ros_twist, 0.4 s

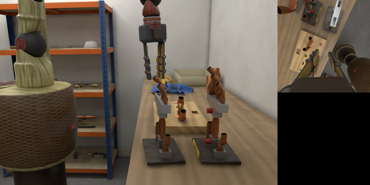R 591 -70 226, 5 0 -100, -84 -53 -4, 35. Camera 691 -920 345, -18 96 -22, 98 18 -2

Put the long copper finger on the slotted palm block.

twist: {linear: {x: -0.027, y: 0.191, z: -0.076}, angular: {x: -0.11, y: -0.04, z: 1.67}}
gripper: {position: 0.035}
